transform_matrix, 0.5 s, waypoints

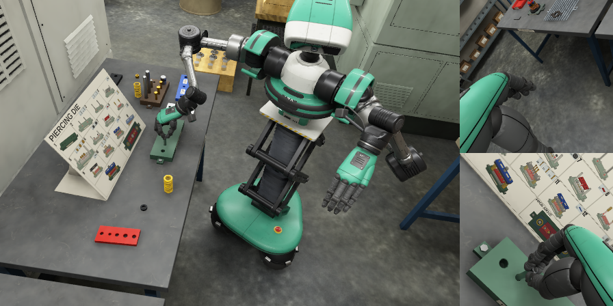R 460 -337 939, 4 -6 -100, 70 -71 7, 0, tips 15 38 124, 24 51 125, 6 55 125, -10 43 56, -22 41 51. L 499 339 1189, 0 0 -100, -100 0 0, 96, tips 15 12 123, 21 -106 124, 4 -106 125, -13 -107 122, -28 -104 102. Base. Camera 1152 378 1849, -61 -36 -70, -59 80 11
right matrix: 0.717 0.696 0.037 0.460 0.697 -0.714 -0.057 -0.337 -0.013 0.067 -0.998 0.939; gripper: 0.000; thumb: 0.015 0.038 0.124; index: 0.024 0.051 0.125; middle: 0.006 0.055 0.125; ring: -0.010 0.043 0.056; little: -0.022 0.041 0.051
left matrix: 0.002 -1.000 -0.001 0.499 -1.000 -0.002 -0.004 0.339 0.004 0.001 -1.000 1.189; gripper: 0.096; thumb: 0.015 0.012 0.123; index: 0.021 -0.106 0.124; middle: 0.004 -0.106 0.125; ring: -0.013 -0.107 0.122; little: -0.028 -0.104 0.102
base: 0.000 0.000 0.000

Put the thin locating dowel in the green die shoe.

right matrix: 0.716 0.698 0.014 0.449 0.698 -0.716 -0.033 -0.333 -0.013 0.033 -0.999 0.961; gripper: 0.016; thumb: 0.015 0.028 0.124; index: 0.024 0.066 0.125; middle: 0.006 0.066 0.125; ring: -0.010 0.041 0.059; little: -0.022 0.040 0.053
left matrix: 0.002 -1.000 -0.001 0.500 -1.000 -0.002 -0.004 0.339 0.004 0.001 -1.000 1.189
